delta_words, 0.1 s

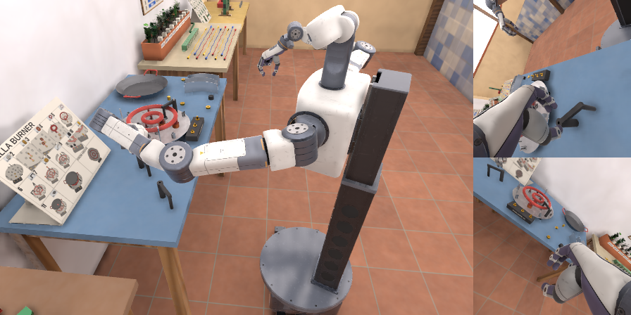R 152 600 1400, 0 100 0, -99 0 13, 34, tips 15 22 124, 24 71 125, 6 71 125, -10 40 66, -22 40 60. L -385 710 939, -20 95 23, -76 0 -65, 34, tips 15 -22 124, 24 -71 126, 6 -71 125, -10 -40 66, -21 -39 60. Base. Camera 819, 0 63 78, 100 1 0

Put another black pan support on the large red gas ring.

R right 0 close 1t500500500i500501500m500501500l500500500 L right 1 down 23 near 1 cw 1 close 13t500492499i499504499m500503499r500500499l500500500
